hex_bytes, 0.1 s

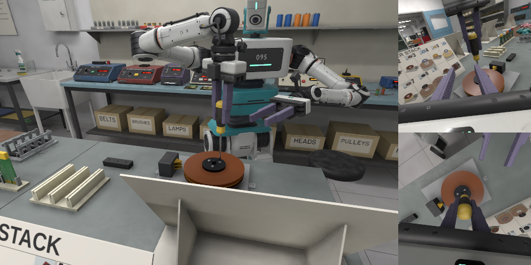R 64 234 627, 0 100 1, 61 1 -79, 29. L 191 253 655, -82 16 -55, -54 10 84, 52. Base. Camera 463, 0 41 91, 100 1 0

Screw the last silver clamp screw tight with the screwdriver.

8037FB8087FB8095CDD9D800800800800800800981800800800
